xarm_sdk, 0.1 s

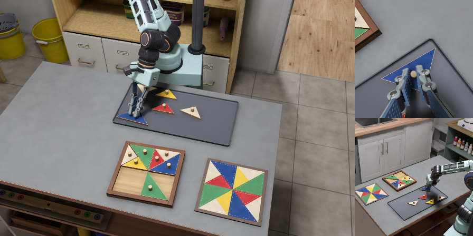R 444 -80 38, 41 -24 -88, -50 -87 1, 11. Camera 1375 163 1074, -66 -6 -75, -8 100 -1
arm.set_servo_cartesian([444.4, -80.0, 38.1, 179.5, -28.3, -29.8])
arm.set_gripper_position(69)

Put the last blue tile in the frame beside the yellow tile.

arm.set_servo_cartesian([444.4, -80.0, 41.1, 179.6, -28.3, -29.8])
arm.set_gripper_position(2)
